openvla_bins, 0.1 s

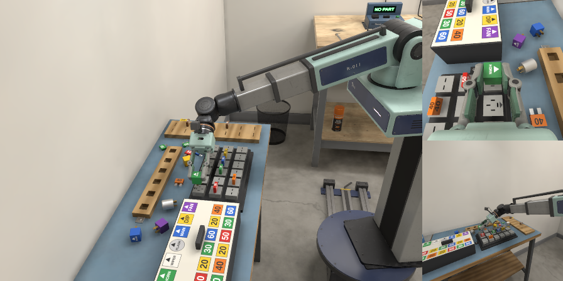R -42 103 1082, -13 89 -44, -97 -3 22, 27. Base. Camera 1588, -6 -84 -54

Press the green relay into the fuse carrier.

129 129 129 126 128 128 0 128 128 128
